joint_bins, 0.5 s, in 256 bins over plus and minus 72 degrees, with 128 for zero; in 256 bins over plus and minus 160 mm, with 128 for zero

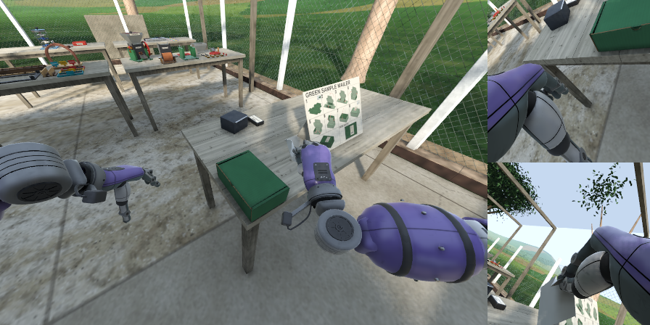R joints 87 57 -96 132 -47 -82 103, 529 -153 1002, 90 0 -44, 44 0 90, 0, tips 16 43 124, 22 50 126, 5 45 122, -12 48 120. L joints 69 83 -49 131 58 -60 41, 435 276 917, -4 1 -100, -98 21 4, 96, tips 15 12 123, 21 -105 125, 4 -106 125, -12 -106 122. Torso joints 405. Base. Head 0 43. Camera 178 1 1291, 73 0 -68, 0 -100 0

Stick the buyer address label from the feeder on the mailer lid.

128 128 128 128 128 128 128 0 128 128 128 128 128 128 128 128 128 128 128 128 128 128 128 128 128 129 128 255 128 128 128 128 128 128 128 128 128 128 128 128 128 142 192 114 128 128
